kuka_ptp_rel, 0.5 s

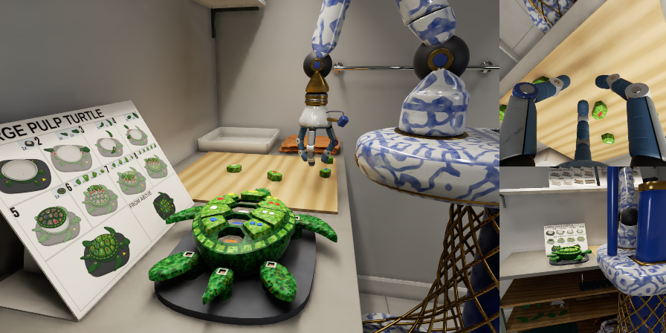R joints 15 23 7 143 -9 15 -22, 335 -42 891, -1 0 -100, 93 38 -1, 41, tips 0 -29 147, 25 15 147, -25 15 147. Torso joints 591. Base. Camera 301 887 1149, 22 -93 -29, -97 -23 -1

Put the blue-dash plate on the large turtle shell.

PTP_REL {A1 13.12, A2 5.26, A3 -5.27, A4 -0.72, A5 7.78, A6 -4.65, A7 4.98}
GRIP(41.4)
